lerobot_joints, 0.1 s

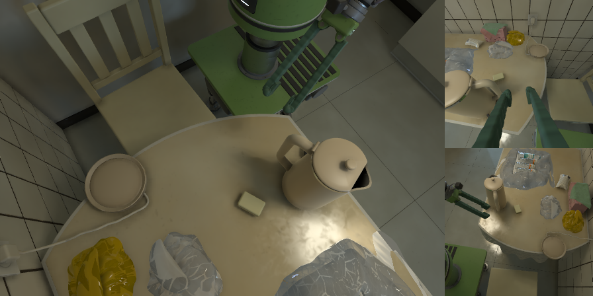R joints -76 30 139 -101 35 -21, 345 381 1006, 60 12 -79, 25 -97 4, 44. Torso joints 100. Camera 686 585 1582, -23 -27 -93, -84 54 5
{"j1.pos": -76.4, "j2.pos": 29.5, "j3.pos": 139.5, "j4.pos": -100.7, "j5.pos": 34.5, "j6.pos": -21.3, "grip.pos": 31, "t1.pos": 100.0}

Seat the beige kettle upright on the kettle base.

{"j1.pos": -80.2, "j2.pos": 32.7, "j3.pos": 138.3, "j4.pos": -108.5, "j5.pos": 34.6, "j6.pos": -15.0, "grip.pos": 31, "t1.pos": 100.0}
